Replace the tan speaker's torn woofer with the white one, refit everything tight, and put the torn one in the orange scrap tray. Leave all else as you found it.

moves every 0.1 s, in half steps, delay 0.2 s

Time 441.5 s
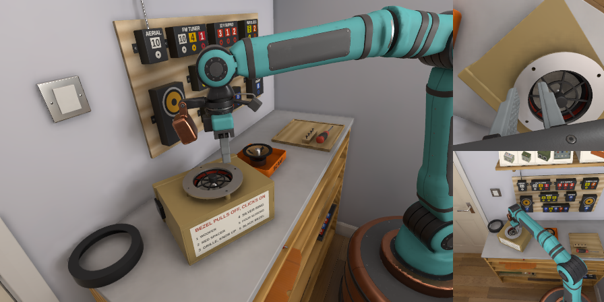C527 R494579391500600500511500401022

R600520612500474500500
R600524612500476500500
R600528612500476500500
R599528614500476500500
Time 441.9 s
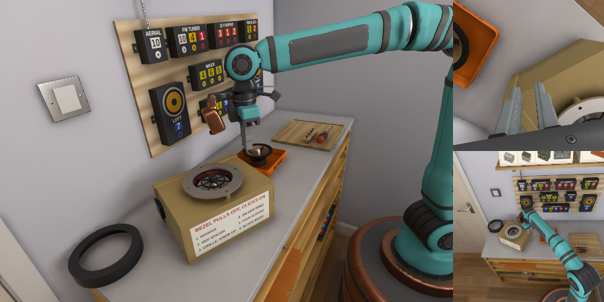C527 R509581409500600500525500403018

R599528614503474499500
R598528612503474499500
R598530612503474499500
R598530612500476500500
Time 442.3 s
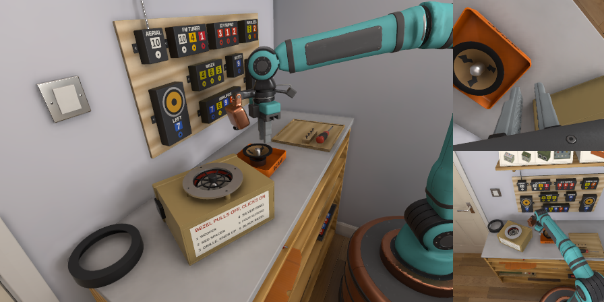C527 R524586427500600499538499407018

R600530612500476500500
R598530612500476500500
R598528612503476499500
R598530612503474499500
